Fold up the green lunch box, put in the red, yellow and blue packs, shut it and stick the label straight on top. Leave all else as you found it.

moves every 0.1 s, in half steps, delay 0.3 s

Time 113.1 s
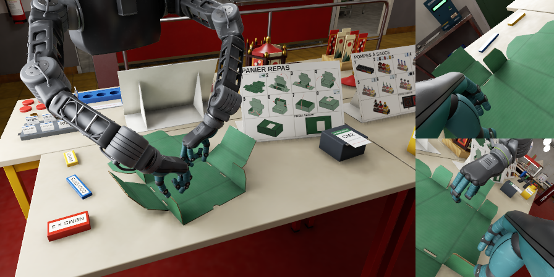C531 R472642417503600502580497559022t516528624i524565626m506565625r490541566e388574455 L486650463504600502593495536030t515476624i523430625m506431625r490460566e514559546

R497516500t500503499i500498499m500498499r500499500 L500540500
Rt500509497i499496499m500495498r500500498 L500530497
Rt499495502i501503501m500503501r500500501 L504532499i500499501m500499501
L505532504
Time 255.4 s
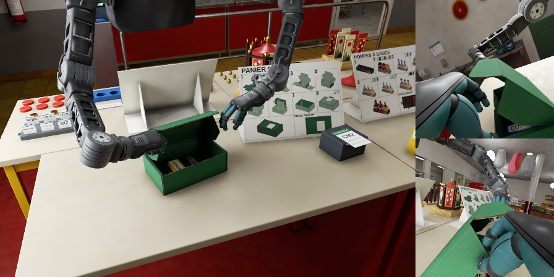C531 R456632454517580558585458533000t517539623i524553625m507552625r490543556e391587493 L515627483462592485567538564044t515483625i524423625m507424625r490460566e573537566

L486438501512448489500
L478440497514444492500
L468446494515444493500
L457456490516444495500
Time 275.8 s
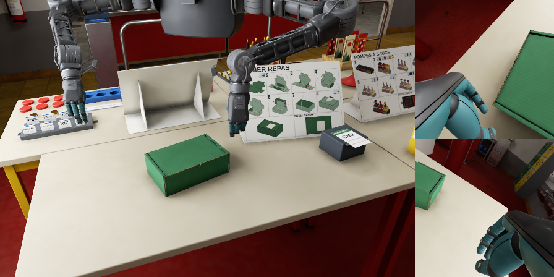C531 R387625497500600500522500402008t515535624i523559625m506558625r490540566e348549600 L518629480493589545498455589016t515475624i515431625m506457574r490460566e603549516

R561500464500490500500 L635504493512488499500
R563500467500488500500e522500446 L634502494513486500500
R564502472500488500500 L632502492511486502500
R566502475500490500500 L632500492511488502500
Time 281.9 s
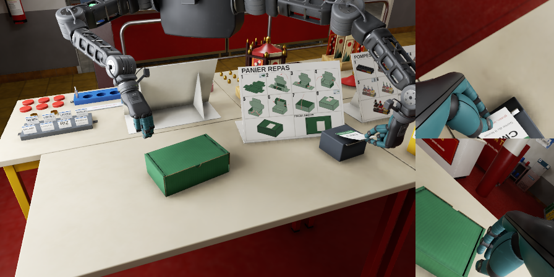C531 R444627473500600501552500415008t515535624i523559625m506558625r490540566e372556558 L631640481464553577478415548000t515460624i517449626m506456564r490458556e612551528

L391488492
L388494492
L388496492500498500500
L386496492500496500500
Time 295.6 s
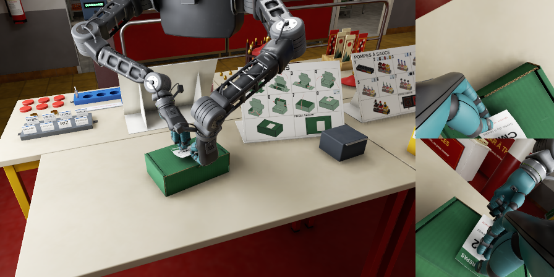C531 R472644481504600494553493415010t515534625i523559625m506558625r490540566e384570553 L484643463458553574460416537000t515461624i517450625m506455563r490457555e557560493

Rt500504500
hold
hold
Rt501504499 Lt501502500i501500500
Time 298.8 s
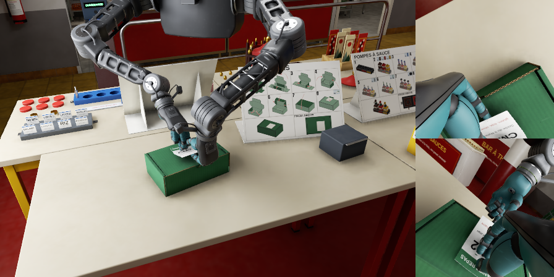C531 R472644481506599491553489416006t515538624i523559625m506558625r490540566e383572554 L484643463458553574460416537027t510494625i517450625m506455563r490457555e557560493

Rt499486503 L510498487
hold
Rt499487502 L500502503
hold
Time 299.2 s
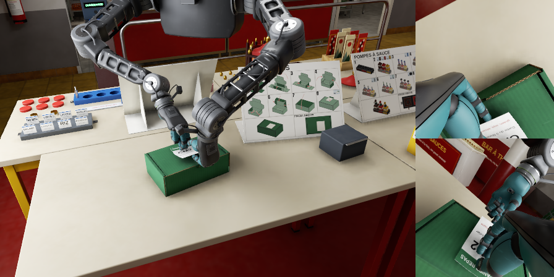C531 R472644481507599491553489416006t515538624i523559625m506558625r490540566e383572554 L485643461458553574460416537026t511494625i517450625m506455563r490457555e557560493

Rt499486502
hold
hold
hold
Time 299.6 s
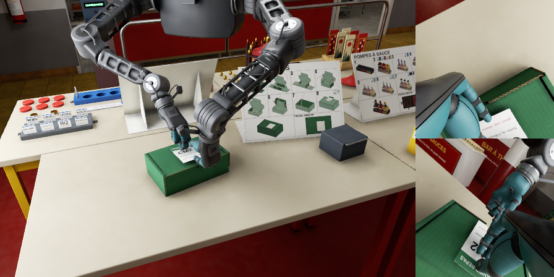C531 R472644481507599491553489416007t515537624i523559625m506558625r490540566e384572554 L486643460458553574460416537026t511494625i517450625m506455563r490457555e557560493

Rt499486502 L498502507
Rt499486502
Rt499485503
L500502503
hold
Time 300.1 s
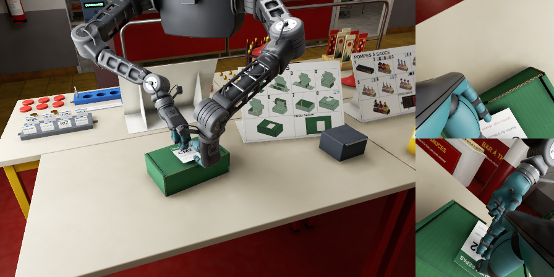C531 R472644481507599491553489416008t515536624i523559625m506558625r490540566e384572554 L485643460458553574460416537026t511494625i517450625m506455563r490457555e557560493

hold
R494522509 L530486503486518501500t505488500i499491500m500501512r500503511
L560470502470536500500
L577462502460546500500t504486500
R497520510t498485503 L569466508461546502500t501484499e582454518
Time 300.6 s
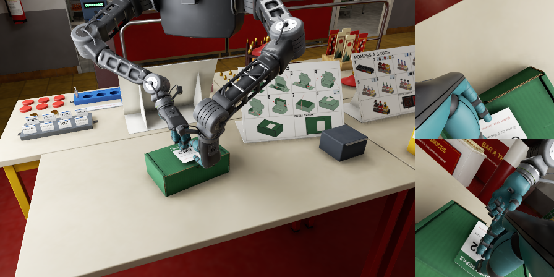C531 R472644480507599491553489416008t515536624i523559625m506558625r490540566e384572554 L486643461458553574460416538026t511493625i517450625m506455563r490457555e557560493

R494508509 L552472516460546503500t500485499e579458525
R495494506502502503500 L539478521459544506500t500497500i500501500e571466527
R494482505 L519486531459542509500t501497499i501505499m500500498r500500498e566480530
R496474501 L504490535456540511500t500497500i500499500m500500499r500499500
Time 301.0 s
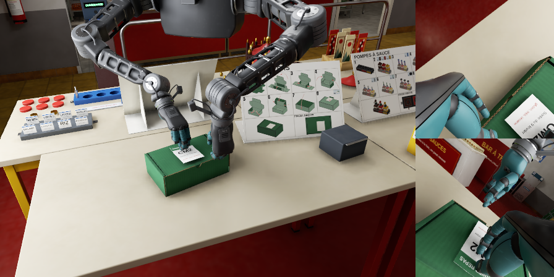C531 R472644481507599491553489416008t515536625i523559625m506558625r490540566e384572554 L500636461480572566478431568011t515475624i516441625m506456575r490460566e572552496

R499478498t501507498 L495494536455538514500r500500501
R502490499t501512497 L489498538455538514500m500500501r500500501
Rt501512497 L489502541457538516500t500499500i500501500
L486502541455538517500t500496499i500506499m500500499r500500498
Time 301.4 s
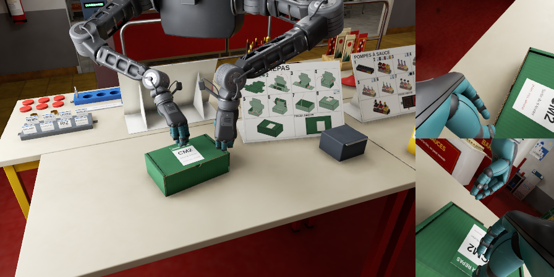C531 R471640481505600492552490415022t514522627i523559625m506558625r490540566e383570554 L504634466492589545505455589004t515469624i516443625m506456573r490460565e586547502

L488500540455538517500t500499500i500501500m500501500r500500499
R502500496 L488500540454538515500t500494499i500504499m500500498r500500499
R515500483497500500500 L490502540454538515500t500500501i500496501m500500501r500500501
R529500468495500496500 L490502540454538515500
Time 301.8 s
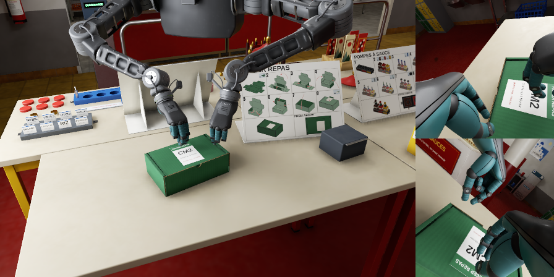C531 R472640481505600492552490415010t515534624i523559625m506558625r490540566e382570554 L502634473490598518533486593001t515466624i516444625m506456574r490460565e596549509

R538502458494500495500e539506478 L492502539454538515500
R538502458494500495500 L489506536457536516500
R537502459492500496500 L492528529465530514500i499499500
R537502459492500496500 L493548520474522509500e495530504
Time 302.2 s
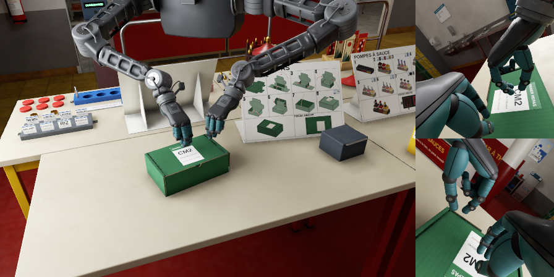C531 R475639477507599490552488415009t515535624i523559625m506558625r490540566e385570552 L499634480481598490557519580001t515465624i516442625m506456574r490460566e603552517

R537502457492500496500 L496550511486512505500
R536502458492500496500 L497538502
R523512475 L500530497
R511522492 L500528500
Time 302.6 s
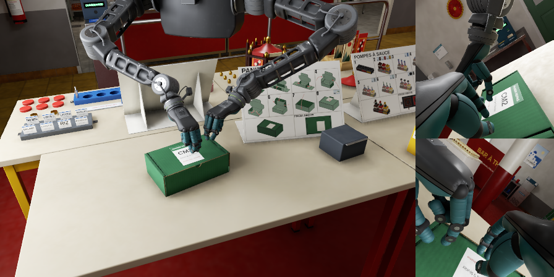C531 R483640468509598485551482416009t515535624i523559625m506558625r490540566e394572548 L497641485470592474568540562002t515466625i516441625m506456574r490460566e606557521

R501528502
R498528504 L500514500t500504501
R491518512501500502500 L499512498t500507502
R487508520 Lt500509502
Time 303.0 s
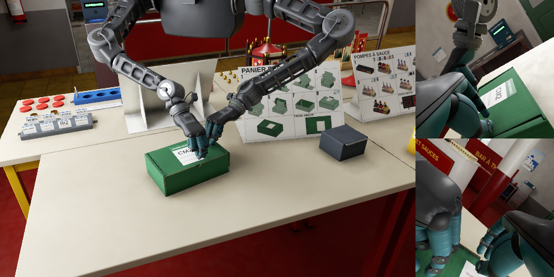C531 R488643464511598482551479417009t515535624i523559625m506558625r490540566e400574546 L497645485469591473568541561000t515460623i516441625m506456574r490460566e604561520

R488506517503500500500 Lt500510503
Rt500495502 Lt500512503
R495504504501500502500 Lt500513503
Rt499493503 Lt500514503
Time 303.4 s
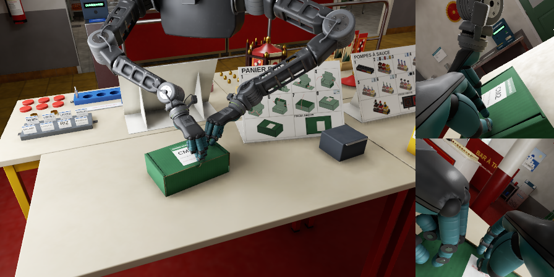C531 R487645466510598483551480417004t515539623i523559625m506558625r490540566e400576547 L497646485469591473568541561000t515460622i516441625m506456574r490460566e604561520

R498506504t499492502 L498512501t500514503
R493508510501500502500t499491502 L498514501t500515504
R485510524504500502500t499491502e484494505 L500520503t500516504
R476510538505500504500t499490502 L500522503
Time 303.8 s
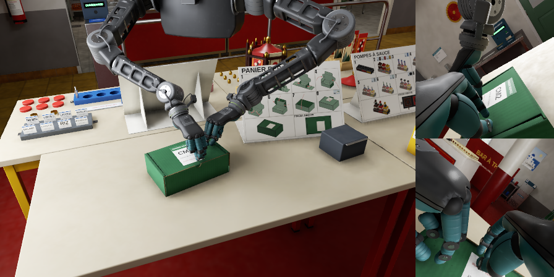C531 R486645466510598483551480416004t516540623i523559625m506558625r490540566e399576548 L497645485469591473568541561000t515461623i516441625m506456574r490460566e604561520

R469508549506500505500t499489503 Lt499517504
R465508557509500506500t499488503 Lt499519504
R464508558509500506500t499488503 Lt498520504
R464508558509500506500t499487503 Lt498521504
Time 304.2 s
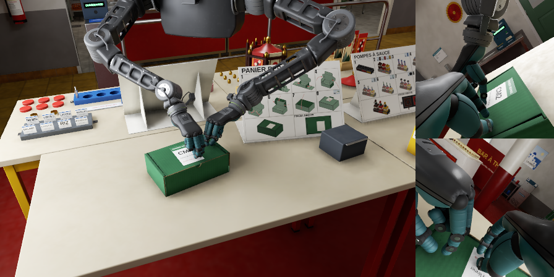C531 R484645470509598485552482416004t515539623i523559625m506558625r490540566e396575548 L497645485469591473568541560000t516461623i516441625m506456574r490460566e604561520

R465508559509500506500 Lt498522504
R472498542t499487503 Lt498523504
R484482512 Lt498523504
R497476477498500501500e506480485 Lt498524504
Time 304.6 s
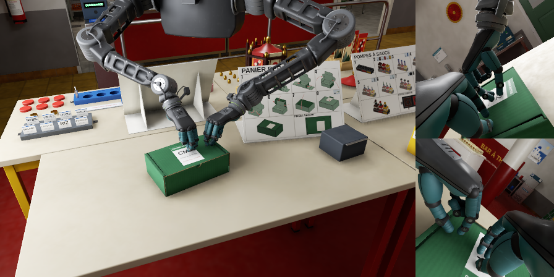C531 R478644480507599490552488415006t515537624i523559625m506558625r490540566e388574552 L497645485469591473568541560000t516461623i516441625m506456574r490460566e604561520

R507482447495500496500t500501499e523486477
R512496433492500496500t501508498e533492475 Lt499525503
R510500427491500494500t501509498 Lt499525503
R511500426491500494500 Lt499526503
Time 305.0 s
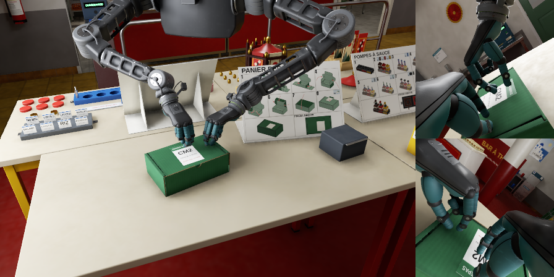C531 R476641480506599491552489415018t514525627i523559625m506558625r490540566e385572553 L497645485469591473568541560000t515462624i516441625m506456574r490460566e604561520

R511500426491500494500
R510508444492500496500 Lt499527503
R504518472
R499526496 Lt499528503
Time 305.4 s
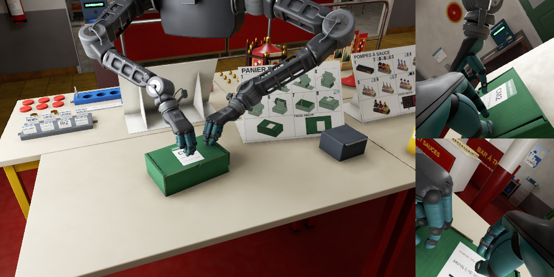C531 R479641464510598485552482416010t515534625i523559625m506558625r490540566e393571548 L497645485469591473568541561000t515463624i516441625m506456574r490460566e604561520

R498528504
R492520516503500500500 Lt499528503
R479514536505500504500
R470510553506502505500
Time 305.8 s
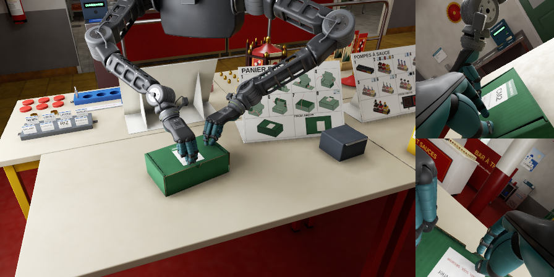C531 R480644458511598482551479417009t515535625i523559625m506558625r490540566e399573546 L497645485469591473568541560000t515464624i516441625m506456574r490460566e604561520

R466508561508502504500
R466506561509500506500t499492502e455490520 Lt498528502
R466506561509500506500t499491502e456486518
R466506561509500506500t499490502
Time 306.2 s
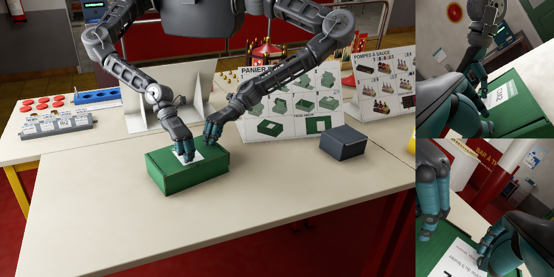C531 R476645465509598485551482416003t516541623i523559625m506558625r490540566e395574548 L497645484469591473568541560001t516464624i516441625m506456574r490460566e604561520

R466506561509500506500t499489502 Lt498527502
R473492551509500506500t499489503 L505510506
R483468531t499489503 L505484506t498526503
R494460512t500494502 L505470506
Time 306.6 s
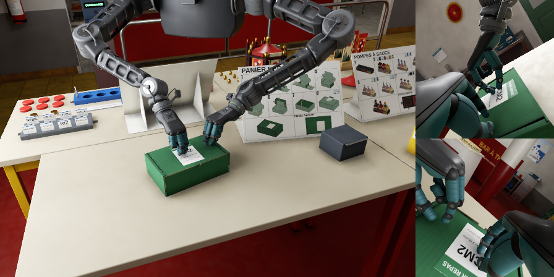C531 R470645475506599490552488415005t515539623i523559625m506558625r490540566e386572552 L497645484469591473568541560001t515465623i516441625m506456574r490460566e604561520

R501472502t500503499 Lt500516502
Rt501506499 L500492500t500498500
Lt501481499
Lt501479498
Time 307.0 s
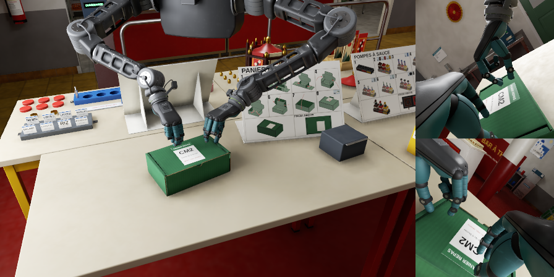C531 R467639481504600493552492415015t514529626i523559625m506558625r490540566e380568555 L497641485469591474568540561024t514488626i516441625m506456574r490460566e605559521

Lt501483498
hold
L500500497t500496499
L501500494
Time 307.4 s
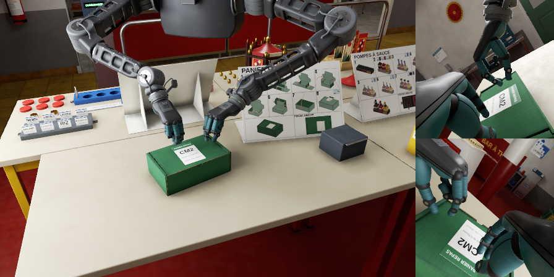C531 R467639481504600493552492415009t515534625i523559625m506558625r490540566e380568554 L497641485469591473568541561008t515472625i516441625m506456574r490460566e605559521

hold
hold
L500500500
hold
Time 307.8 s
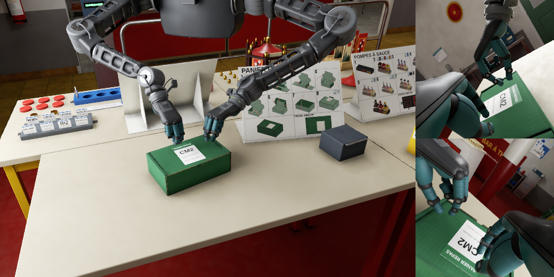C531 R467639481504600493552492415009t515535625i523559625m506558625r490540566e380568554 L497641485469591473568541561002t515466624i516441625m506456574r490460566e605558521

R500498500t500498499i500503500m500503500 L500498500t500503500i500497500
R500472493t500486499i500514500m500515500 L502474499t500515500i499485500
R498434481t500477500i500523500m500523500e496460488 L506440498t500522500i499478500
R479416463e489442488 L522422489
R454424452m500511500e482444496 L539424478
R430436445t500496500e476452505 L554434472
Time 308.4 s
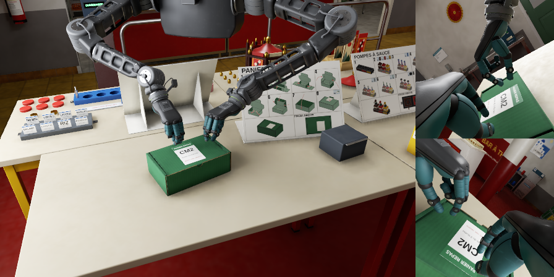C531 R467637480504600493552492415016t515532624i523562625m506562625r490540566e380567554 L497639485469591473568541561008t515470624i515437626m507456574r490460566e606558522

R425440444e478454507 L561438471
R424440443 L566440467
R424442443 L565440466
R443456458 L546454475
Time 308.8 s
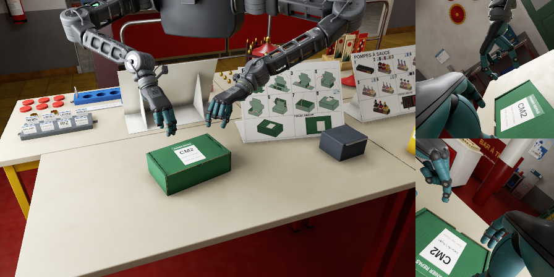C531 R459622472504600493552492415055t515512625i524582625m506582625r490540566e377556553 L504624481470591473568541561035t515488624i515419625m506456574r490460566e614548530

R473480481 L522478489
L504496499499500498500
L500502500
hold
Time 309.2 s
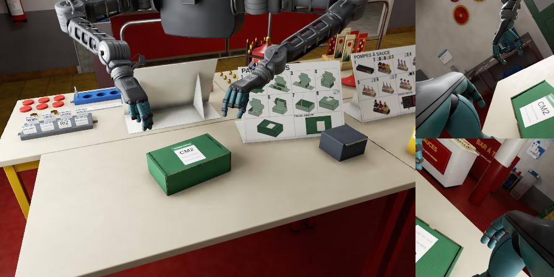C531 R445610461505600493552492415056t515512625i523582625m506582625r490540566e374549554 L516612475469591473568541561036t515488624i515418625m506456574r490460566e620542543

hold
hold
hold
hold
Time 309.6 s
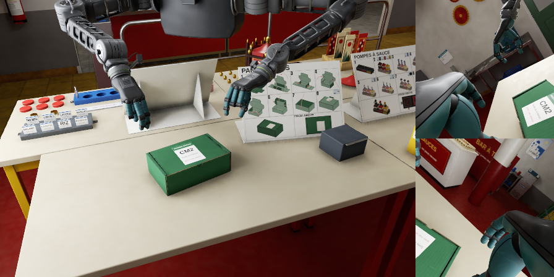C531 R444610461505600493552492415056t515512625i523582625m506582625r490540566e374549554 L517612474470591473568541561036t515488624i515418625m506456574r490460566e620542543

hold
L500502503
hold
hold
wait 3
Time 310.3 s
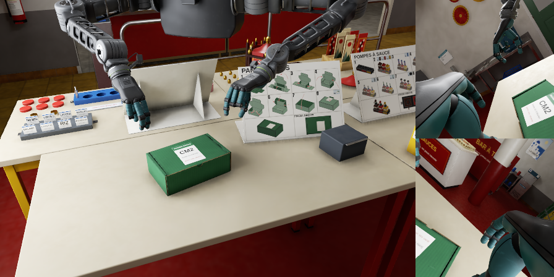C531 R444610461504600493552492415056t515512625i523582625m506582625r490540566e374549554 L517612475470591473568541561036t515488624i515418625m506456574r490460566e620542543

hold
hold
hold
hold
